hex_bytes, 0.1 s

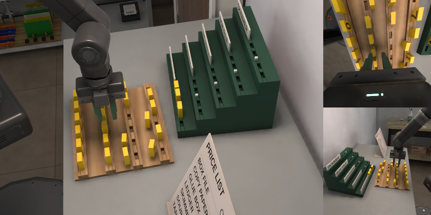R -190 813 769, 0 100 1, 99 0 13, 26. Base. Camera 901, -5 72 69, 100 6 0

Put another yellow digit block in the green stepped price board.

7FD7CE82C800800800C3D800800800
